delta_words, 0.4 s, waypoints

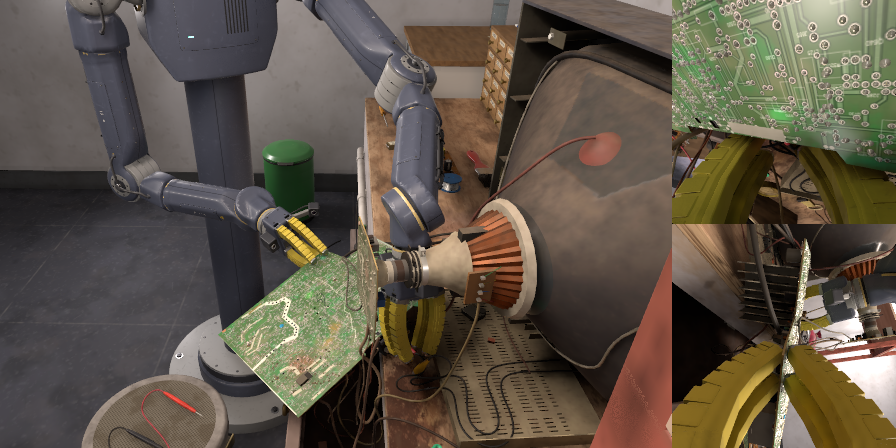R -31 638 869, 66 6 -75, -19 -95 -24, 2. L 125 648 629, 3 93 -35, 88 14 45, 23. Camera 685, 0 54 84, 100 0 0

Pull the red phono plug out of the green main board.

R right 0 tipaway 0 close 1 L down 4 near 1 tipaway 0 close 23
